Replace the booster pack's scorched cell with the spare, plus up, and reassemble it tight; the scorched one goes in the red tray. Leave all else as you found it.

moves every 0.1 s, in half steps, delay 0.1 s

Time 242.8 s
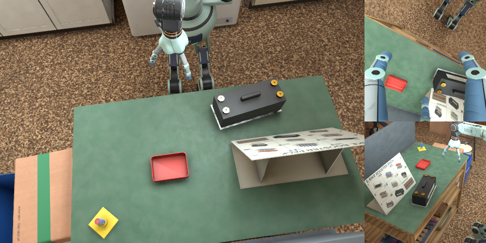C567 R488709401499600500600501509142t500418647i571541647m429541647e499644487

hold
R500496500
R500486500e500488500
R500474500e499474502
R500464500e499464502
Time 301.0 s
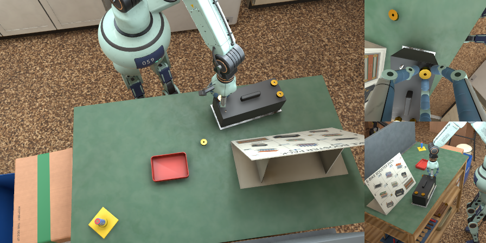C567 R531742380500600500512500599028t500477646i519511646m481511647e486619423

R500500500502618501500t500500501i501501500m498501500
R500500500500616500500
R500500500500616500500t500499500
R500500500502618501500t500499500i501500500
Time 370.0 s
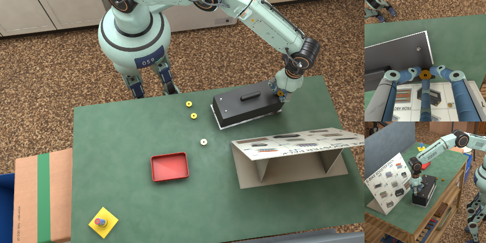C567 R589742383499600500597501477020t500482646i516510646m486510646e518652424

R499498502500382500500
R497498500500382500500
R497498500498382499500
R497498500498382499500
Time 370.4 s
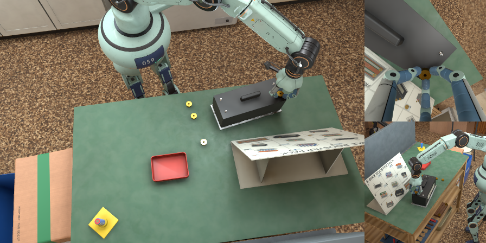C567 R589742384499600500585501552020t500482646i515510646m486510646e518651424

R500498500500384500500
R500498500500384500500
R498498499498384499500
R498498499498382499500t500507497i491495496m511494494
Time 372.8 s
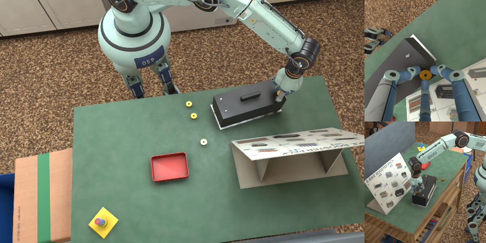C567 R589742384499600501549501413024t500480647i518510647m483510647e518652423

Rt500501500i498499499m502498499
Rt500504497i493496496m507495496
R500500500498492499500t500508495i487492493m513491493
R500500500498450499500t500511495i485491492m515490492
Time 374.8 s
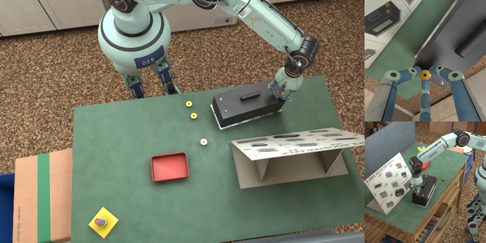C567 R589741384500600500440500580019t500482646i515509646m485509646e517650424

R500498500500476500500
Rt500509496i490492494m512493494
R500500500t500508497i492493496m509494496
R500498500500502500500
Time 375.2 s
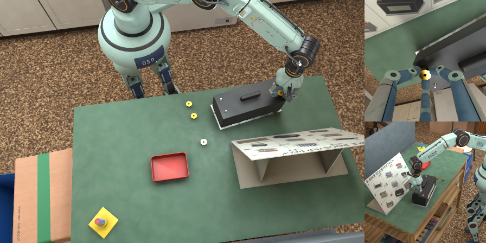C567 R589741384500600500425500566020t500482646i515509646m485509646e517650424

R498486499500510500500
R494474498500522500500i491494495
R476470492500538500500
R454474485500552500500
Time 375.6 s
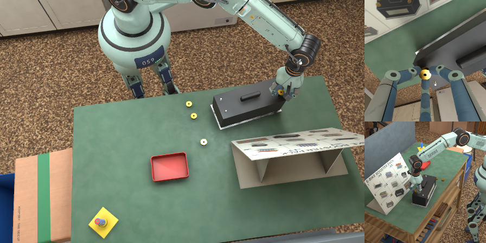C567 R588738383500600500430500572020t500482647i516508647m485509647e516648424

R422484474500566500500
R395494464500580500500t500510495i489493494m511493494
R380498461502586501500t500511495i488492493m513492493
R375498460502590501500t500512495i487492493
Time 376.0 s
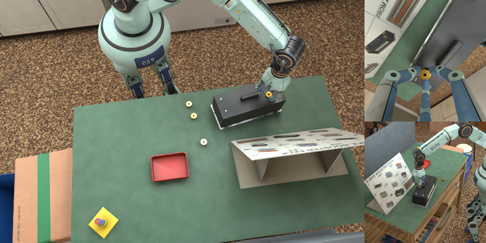C567 R569735377501600499481501598020t500482646i516508646m485509647e502632422

R372498457500594503500
R371498459500594503500
R374500459500592503500m513491493
R374502459502592501500
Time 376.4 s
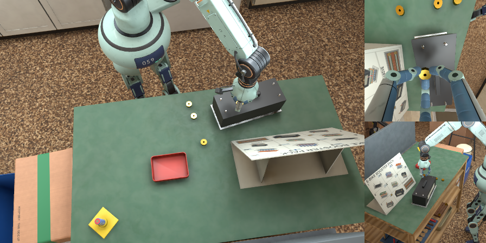C567 R540734368500600499550500586019t500482646i516509646m485509647e488622419

R378510459502594501500
R386522462500600503500
R416554472500600503500
R447586481500598503500
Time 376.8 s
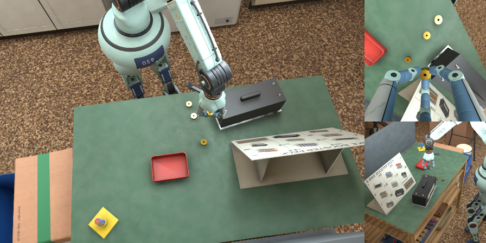C567 R517737361500600500592500539019t500482646i516509646m485509647e479620416

R477606490500592503500
R494608498499580502500
R499586502500560500500
R499558502498538499500
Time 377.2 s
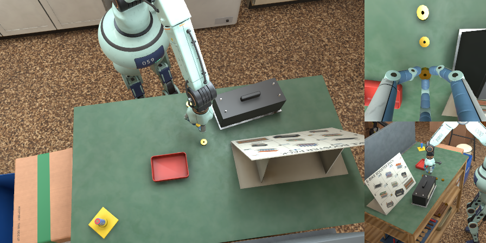C567 R510758359499600501596501471019t500482647i516509646m485509647e482630406

R500536500498518499500
R500524500t500510495i490493495m510492494
R500512500t500508496i492494496m508493495
hold
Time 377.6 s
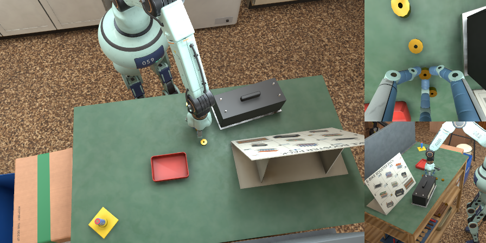C567 R510768359500600501589500454020t500482646i516509646m485509647e484635402

hold
R500500500t500507497i494496497m507495497
Rt500502499i498499499m502499499
Rt500499500i501501500m499501500
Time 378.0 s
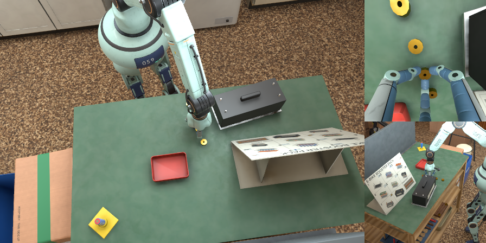C567 R510769359500600500589500454020t500481646i516509647m485508647e484636402

Rt500497500i503502500m497502500
Rt500495500i504502500m496502500
Rt500491500i508504500m492505500
Rt500494500i506504500m494504500
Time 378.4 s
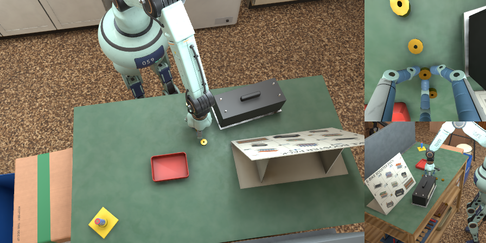C567 R510769359500600500589500454026t500478646i518510647m482510647e484636402

hold
Ri501501500
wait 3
R500498500
R500486500
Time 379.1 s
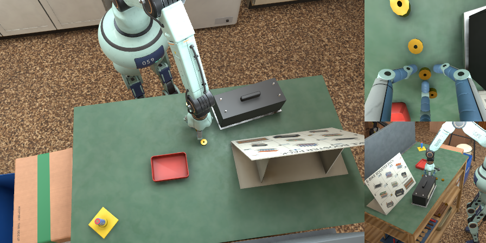C567 R510769359500600500589500454039t500472646i524514647m476514647e484636402

R500470500500502500500
R500446500500508500500
R500424500500514500500
R500400500500522500500
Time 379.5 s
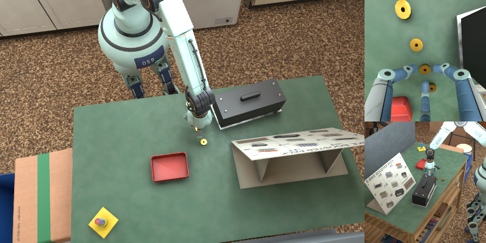C567 R510762359500600500588500452039t500472646i524514647m476514647e482631405

R504386501502528501500
R520392510502532501500
R542410521502534501500
R572440534502532501500
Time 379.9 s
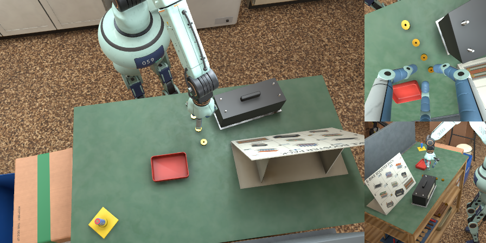C567 R513736360500600500574500433039t500472646i524514647m476514647e477618418

R594470545502532501500
R608490553500532500500
R611498555501530498500
R614500555501530498500
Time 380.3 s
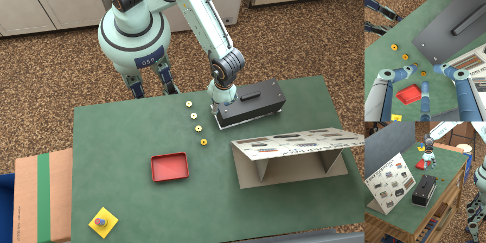C567 R531730369499600500557501418039t500472646i524514647m476514647e483618422

R608500553501528498500
R591502545501524498500
R569502531501520498500t500497500i503502500m497501500
R544504511501514498500
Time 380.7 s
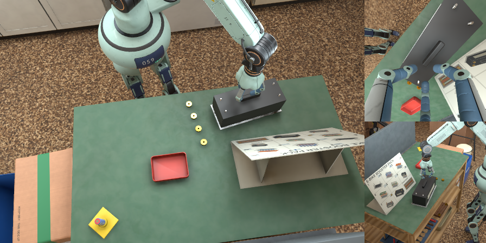C567 R556730381499600500537501407039t500472646i524514647m476514647e497625425

R524508495501510498500t500497500
R510506493
hold
hold
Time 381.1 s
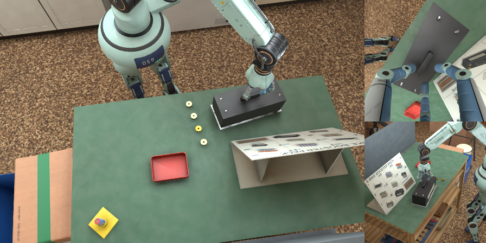C567 R560731381500600501531501405046t500469646i527515647m473515647e499627425

hold
hold
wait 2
R500512497
R499526494
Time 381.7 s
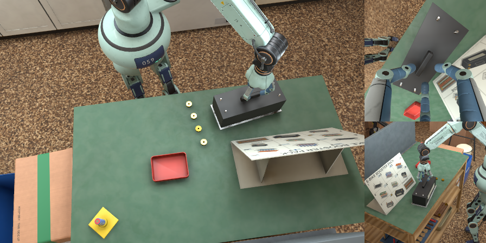C567 R561731380500600501532501405046t500469647i527516647m473515647e499627424

R500536493
R499542494
R500538497
R500528500
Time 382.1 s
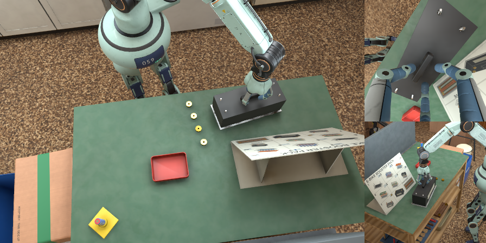C567 R560739379500600501532501405046t500469647i527516647m473515647e501631422

R500516500
R500504500498500499500
hold
Rt500505500i495497500m505497500
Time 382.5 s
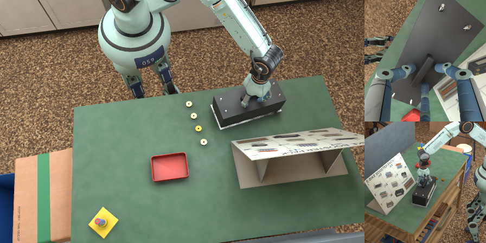C567 R560742379500600501532500405046t500469647i527516647m473515647e502632422

hold
Rt500505500
Rt500505500i495497500m505497500
Rt500505500i495497500m505497500
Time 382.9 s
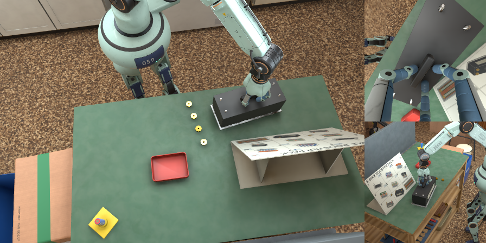C567 R560742379500600501532500405035t500474646i522513647m478512647e502632422

Rt500500501m505497500
Rt500499500i495497500m505497500
Ri495497500m505497500
Ri495497500m505497500
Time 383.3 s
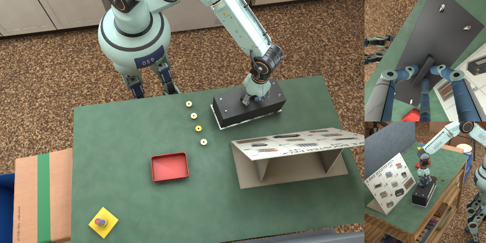C567 R560742379500600501532500405026t500475647i517510647m483509647e502632422

Ri495497500m505497500
Ri495497500m505497500
Ri495497500m505497500
Ri495497500m506497500
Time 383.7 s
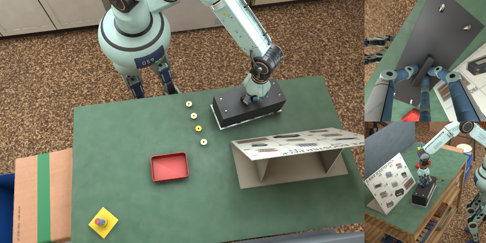C567 R560742379500600501532500405017t500475647i511506647m489506647e502632422

Ri495497499m502499499
Ri494497499
Rt500506498i493496496m508495495
Rt500516493i482489487m520488487
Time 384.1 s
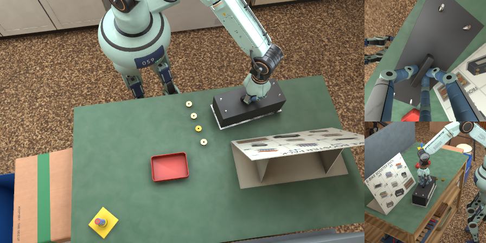C567 R560742379500600501532500405012t500475647i506505647m492505647e502632422

Rt500525488i473483476m529483476
Rt500526486i471483473m530482473
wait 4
R500496500
hold
hold
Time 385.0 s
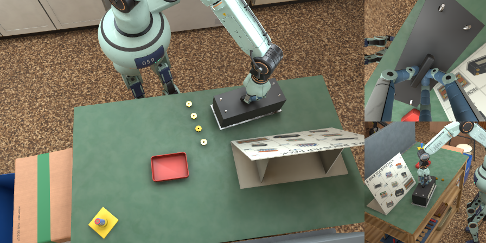C567 R560742379500600500532500405007t500478646i505504646m495503645e502632422

hold
R500490500
R500482500
R500478500
R500480500
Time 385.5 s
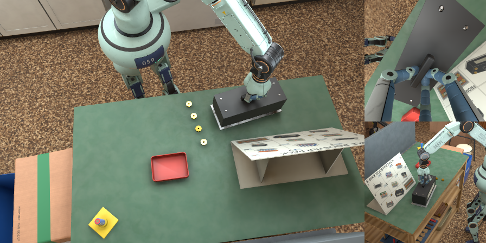C567 R560740379500600500532500405007t500478646i505504646m495503645e501631422

R500484500
hold
hold
hold
hold
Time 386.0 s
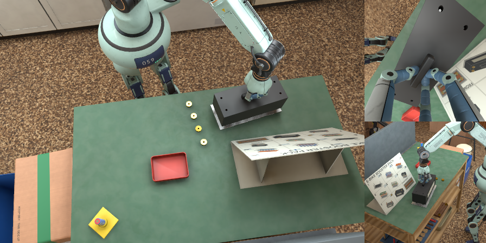C567 R560738379500600500532500405007t500478646i505504646m495503645e501630423

hold
R500500500
hold
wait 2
R499486502
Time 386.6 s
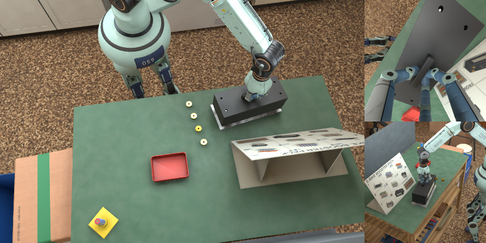C567 R561738379500600500532500405007t500478646i505504646m495503645e501630423

R499470502
R500450500
R500436500
R500430500
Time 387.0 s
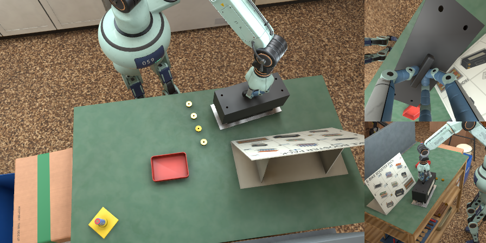C567 R561730379500600500532500405007t500478646i505504646m495503645e499628424

R500430500
R497434500
R488444499
R466464495
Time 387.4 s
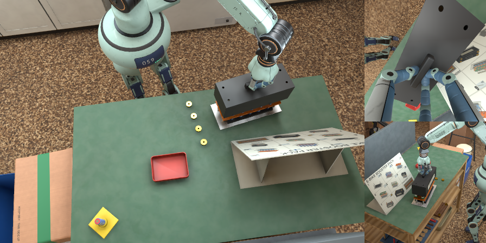C567 R560716379500600500532500405007t500478646i505504646m495503645e495623427

R442484491t500525487
R412494487502502501500
R391496486
R379498485500502500500
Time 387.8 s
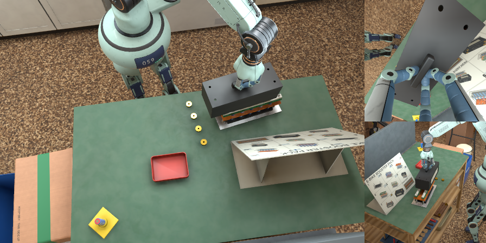C567 R545713377500600501531501405007t500478646i505504646m495504645e487616429

R372498485500504500500
R370496483
R369496482500502503500
R370498483500502503500
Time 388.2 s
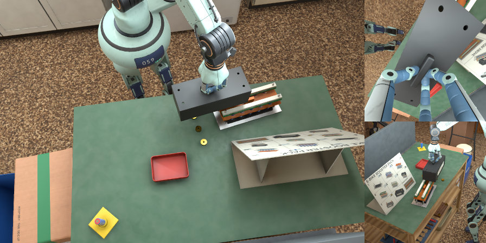C567 R513713373501600501529500404007t500478646i505504646m495504645e468606433

R369498482
R369498482500502503500
R370498483500504503500
R372498482
